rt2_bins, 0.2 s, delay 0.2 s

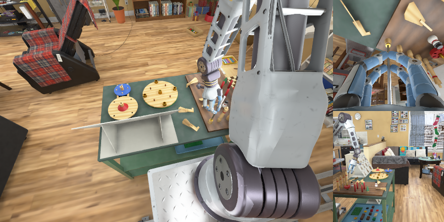R 568 -158 133, -35 -20 -92, 50 -87 0, 0, tips 18 -7 146, 18 6 146, -18 10 147, -18 -10 147. Base. Camera 230 174 703, 55 -13 -82, -22 -98 0

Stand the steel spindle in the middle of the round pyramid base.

0 128 128 130 128 128 128 255 128 128 128 128 128 128 128 128 128 128 128 128 128 128 128
